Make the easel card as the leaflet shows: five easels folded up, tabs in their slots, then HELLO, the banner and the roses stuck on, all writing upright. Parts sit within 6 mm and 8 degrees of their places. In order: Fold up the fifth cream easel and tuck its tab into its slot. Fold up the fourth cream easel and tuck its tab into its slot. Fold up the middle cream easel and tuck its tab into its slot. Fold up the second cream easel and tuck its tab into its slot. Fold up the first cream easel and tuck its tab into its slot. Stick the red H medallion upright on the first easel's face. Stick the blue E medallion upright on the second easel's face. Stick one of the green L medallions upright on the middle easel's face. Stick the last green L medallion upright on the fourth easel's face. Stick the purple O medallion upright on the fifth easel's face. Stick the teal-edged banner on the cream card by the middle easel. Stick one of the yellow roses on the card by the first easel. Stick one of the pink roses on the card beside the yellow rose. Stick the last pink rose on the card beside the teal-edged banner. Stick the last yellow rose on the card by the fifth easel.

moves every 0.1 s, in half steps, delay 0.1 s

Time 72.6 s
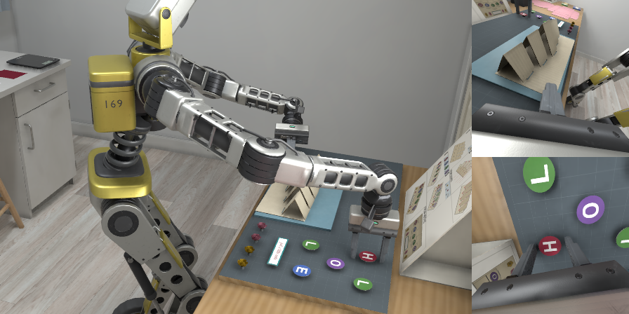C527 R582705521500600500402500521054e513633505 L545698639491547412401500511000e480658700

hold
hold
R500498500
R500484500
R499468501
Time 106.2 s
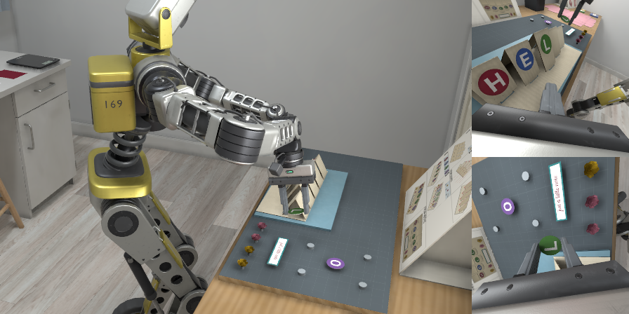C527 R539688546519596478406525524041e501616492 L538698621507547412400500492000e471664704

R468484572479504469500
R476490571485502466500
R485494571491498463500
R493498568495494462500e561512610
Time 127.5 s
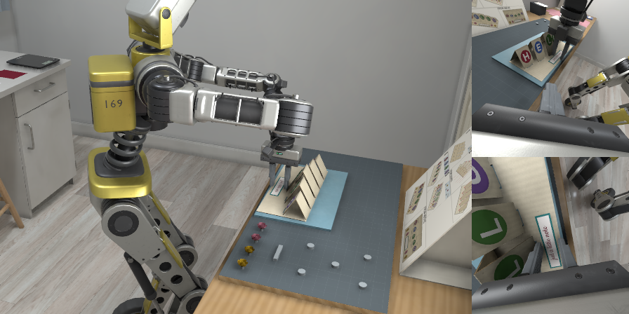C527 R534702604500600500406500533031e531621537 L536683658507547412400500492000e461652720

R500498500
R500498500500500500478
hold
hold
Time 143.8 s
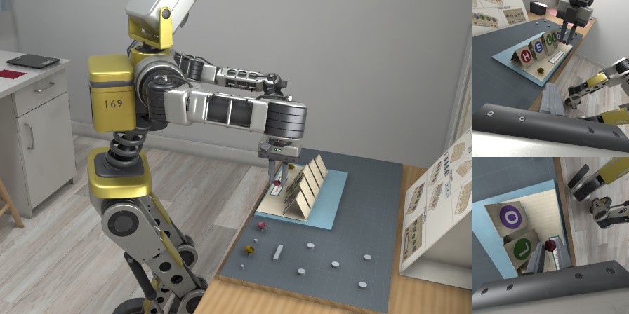C527 R532693592500600499405500532022e527616524 L536683658507547412400500492000e461652720

R532502608
R532506605
R528514595
R519534562e502516565
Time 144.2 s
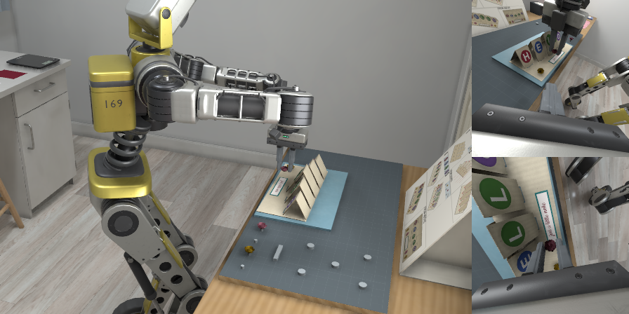C527 R540694618499600499405499533022e533620552 L536683658507547412400500492000e461652720

R509548525e498522531 Le500500500
R504538504
R503520500
R501510499
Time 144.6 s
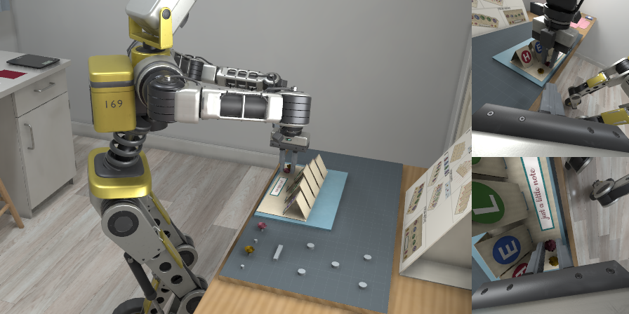C527 R541701624499600499405499532022e533623556 L536683658507547412400500492000e461652720

hold
hold
R501502499500500500510
R501502499500500500509
hold
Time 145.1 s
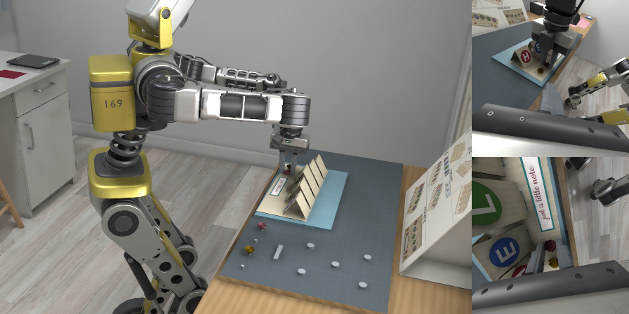C527 R541702624500600500405500532027e533624556 L535683658507547412400500492000e461652720

hold
R499492499
R499480499
R500478500
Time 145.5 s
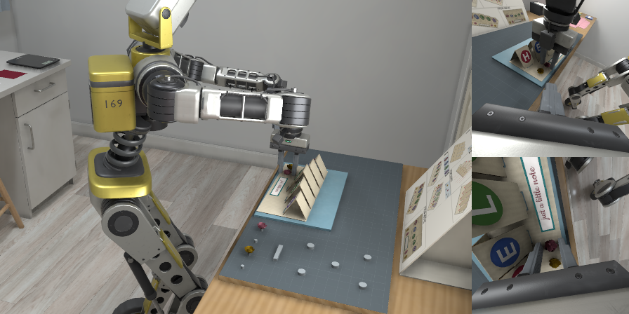C527 R541700624500600500405500532031e533623556 L536683658507547412400500492000e461652720

R500488500
R500496500
hold
R500500500500500500468
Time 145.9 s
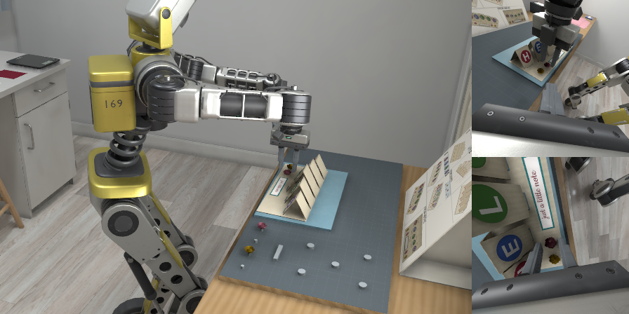C527 R541699624500600500405500532031e533622556 L536683658507547412400500492000e461652720

hold
hold
hold
hold
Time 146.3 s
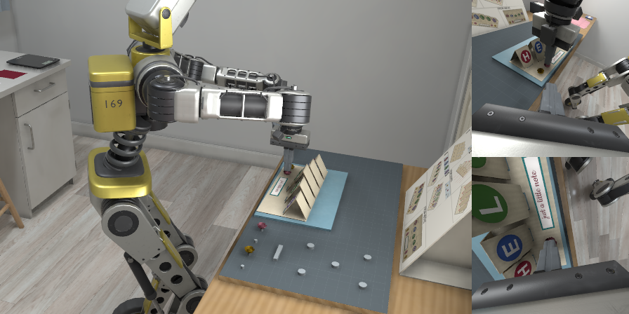C527 R541699624500600500405500532000e533622556 L536683658507547412400500492000e461652720

R500504500
R500508500
R500510500
R500508500
hold
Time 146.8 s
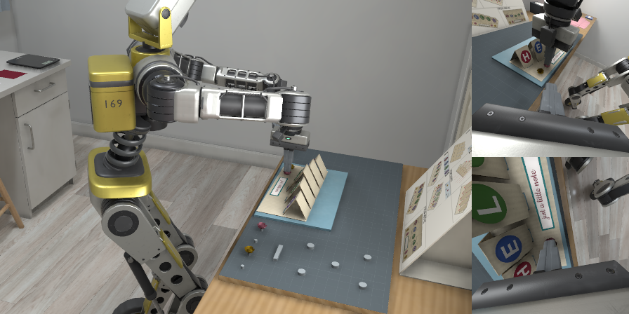C527 R541699624500600500405500532000e533622556 L535683658507547412400500492000e461652720

hold
R500504500
R500496497500500500537
R495474482
R489456459
R480464428
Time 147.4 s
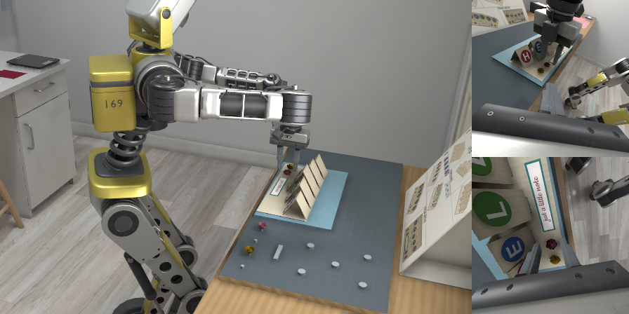C527 R541696621500600500405500532037e533621554 L536684659507547412400500492000e461652720

R472486405
R470498392
R468500389500498500500
R468500389e462490395
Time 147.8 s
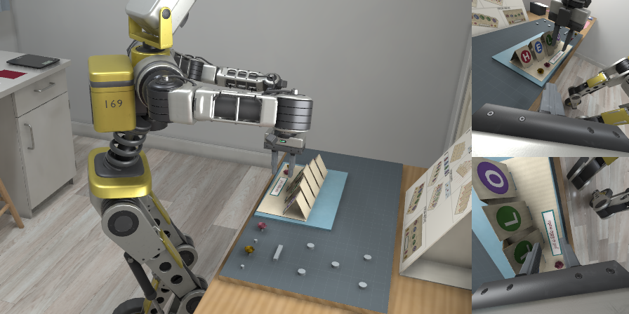C527 R534693598500600500405500532037e529617528 L536683658507547412400500492000e461652720

R468500389e452492397
R468500392e442498398
R469500390499498501500e430500397
R469500390
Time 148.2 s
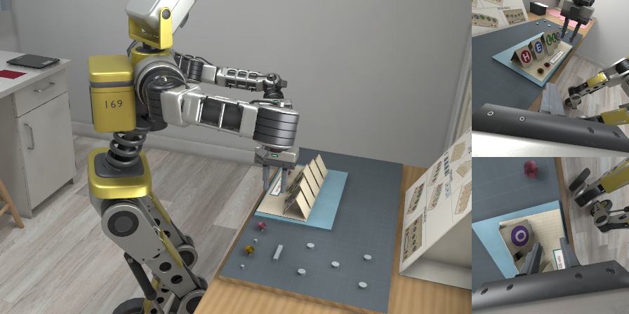C527 R527692574500600500405500531037e516616506 L536683658507547412400500492000e461652720

R468502392
R469506396
R474514406
R483524440499498501500
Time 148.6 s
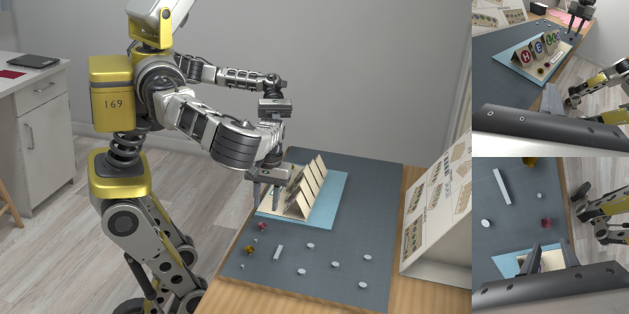C527 R521693554500600500405500531037e499618491 L535683658507547412400500492000e461652720

R492530473
R500520494
hold
hold
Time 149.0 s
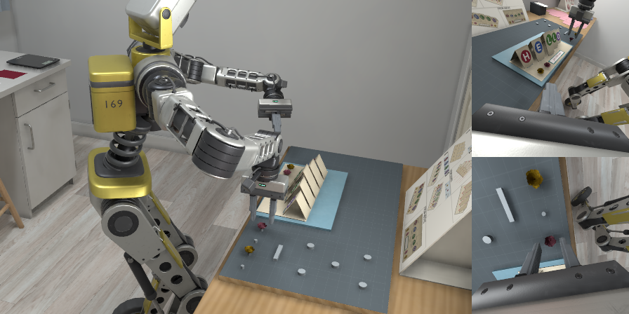C527 R519698549500600500405500530037e491620486 L536684658507547412400500492000e461652720

R500514500500502500500
R500526500
R500524500
R500512500
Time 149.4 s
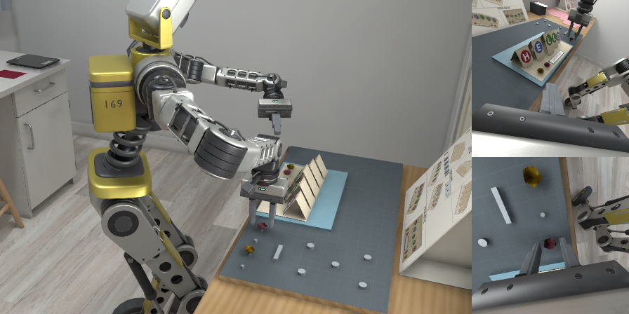C527 R519701549499600500405499531037e492620487 L536683658507547412400500492000e461652720

R500504500
hold
R500500500500500500482
hold
hold
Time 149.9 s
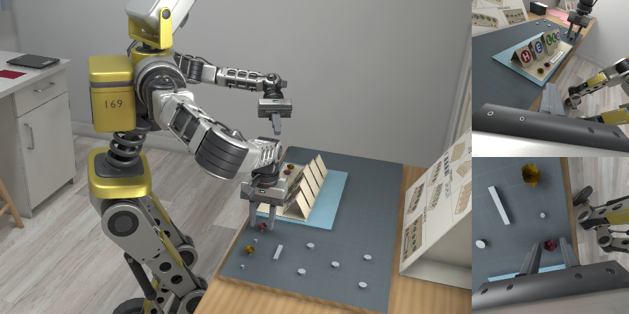C527 R519702549500600500405500531024e493621487 L536683658507547412400500492000e461652720

hold
R500498500
R500488500
R500472503
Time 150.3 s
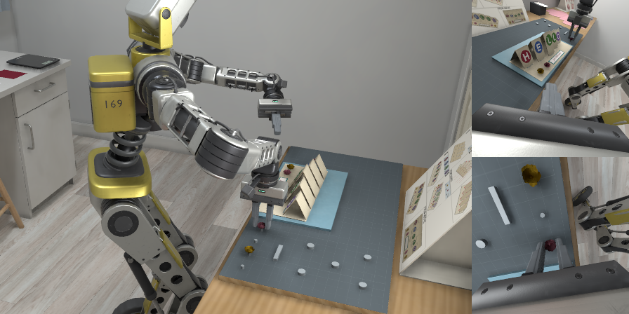C527 R519701549500600500405500531022e492621487 L536683658507547412400500492000e461652720

R503454517
R511446535500502500500
R519464565e568480542
R523490589500502500500e598478568
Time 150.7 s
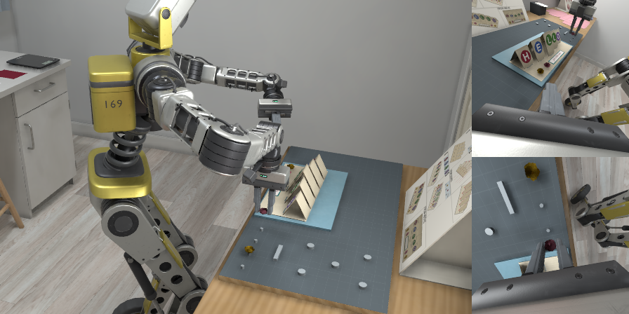C527 R520692554500600500405500531022e494619488 L535683658507547412400500492000e461652720

R525504598
R525506598
R522512593501502499500
R520522580
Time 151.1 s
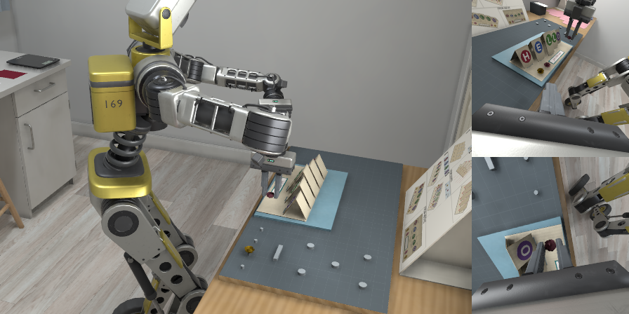C527 R526693577500600499405500533022e519616509 L536683658507547412400500492000e461652720

R513536548
R505544518
R500534500e504512510
R501516499
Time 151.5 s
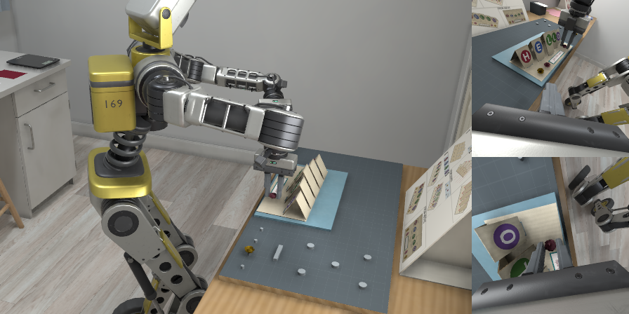C527 R528701584500600500406500533022e523620516 L536683658507547412400500492000e461652720

R501504499
hold
hold
hold
R497494500
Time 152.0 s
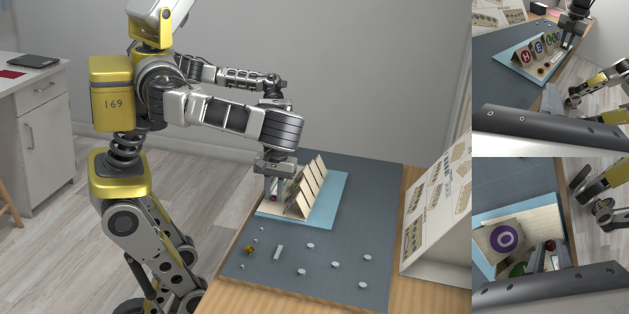C527 R528702583500600500406500533022e524620516 L536683658507547412400500492000e461652720

R494490500
R496498499
R499508499
R500508500
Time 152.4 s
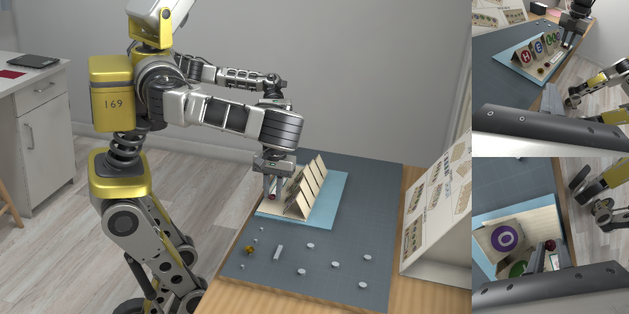C527 R527701583500600500406500533022e523620516 L535683658507547412400500492000e461652720

hold
hold
hold
R500500500500502500510
R500500500500502500509
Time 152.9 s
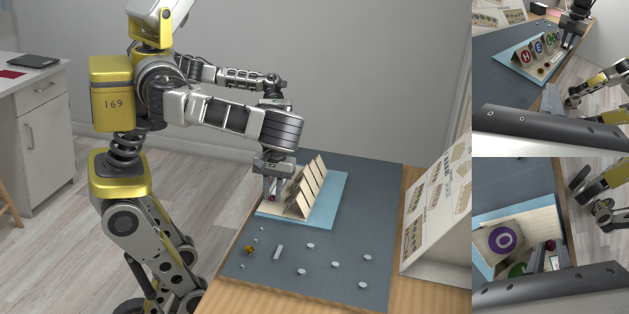C527 R527702583500600500406500533022e524620516 L536683658507547412400500492000e461652720

hold
hold
R500494500
R500482500
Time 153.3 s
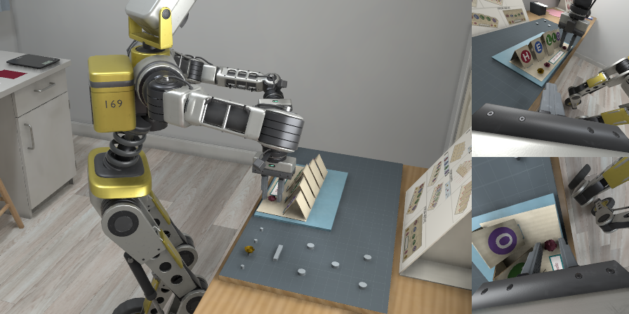C527 R527702583500600500406500534032e524620516 L536683658507547412400500492000e461652720

R500478500
hold
R500496500
hold
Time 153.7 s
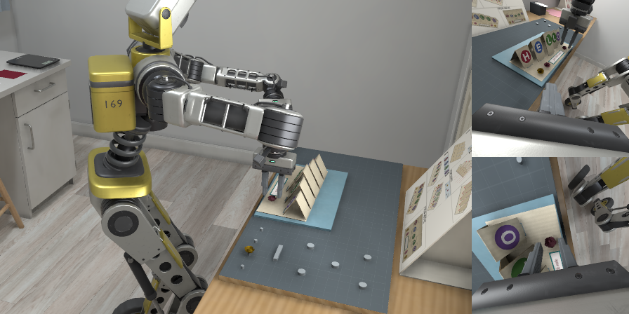C527 R527698583500600500406500534031e523619516 L536683658507547412400500492000e461652720

R500500500500500500468
hold
hold
hold
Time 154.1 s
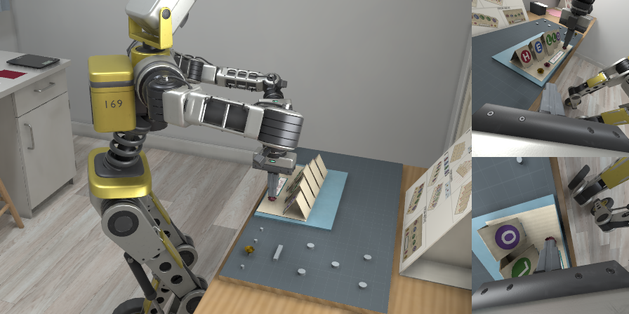C527 R527698583500600500406500534000e523619516 L536683658507547412400500492000e461652720

R500502500
R500506500
R500510500
R500508500
R500506500
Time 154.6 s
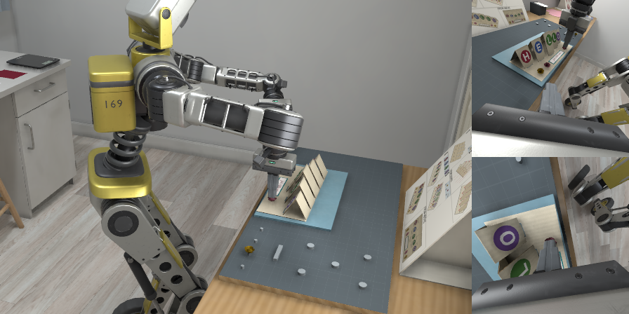C527 R527699583500600500406500534000e523619516 L535683658507547412400500492000e461652720

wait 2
R500502500
R500494497500500500537
R494472483
R486454465
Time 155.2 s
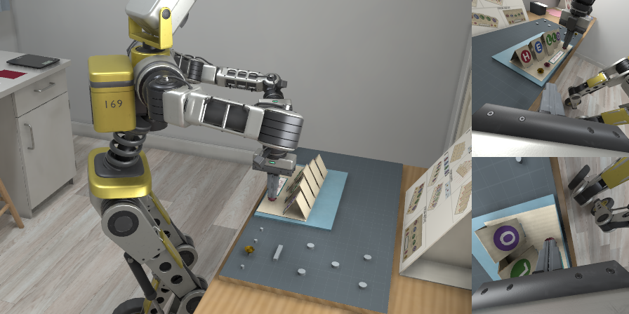C527 R527699583500600500406500534015e523619516 L536684658507547412400500492000e461652720

R477466434
R471488409
R468500395
R469500393499498501500
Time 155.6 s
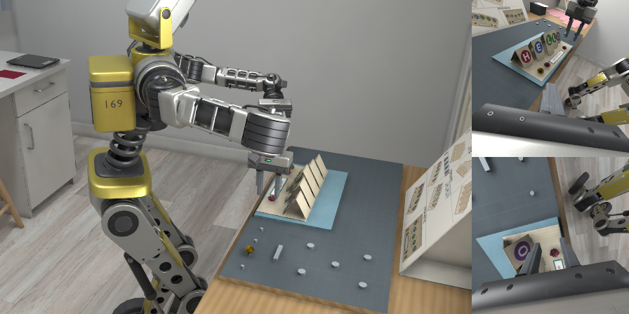C527 R523693570501600500406501534037e512617501 L536683658507547412400500492000e461652720

R470500395
R472500393
R473500392500498500500
R476500392e356522465
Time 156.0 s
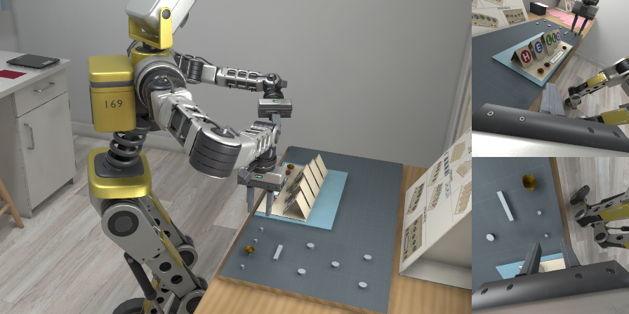C527 R515692544500600500405500533037e477621481 L536683658507547412400500492000e461652720

R476508397499498501500e368522479
R479516409e391520493
R487524441e441506499
R495528476
